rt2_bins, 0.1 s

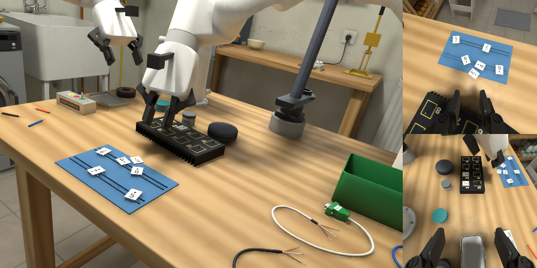R 302 -382 142, 7 64 -77, 100 -8 3, 80. L 409 -130 82, 49 19 -85, 35 -94 0, 33. Camera 819 267 304, -75 -52 -40, -61 77 15

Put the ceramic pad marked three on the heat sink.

0 128 128 128 128 128 128 26 133 129 127 129 124 114 159
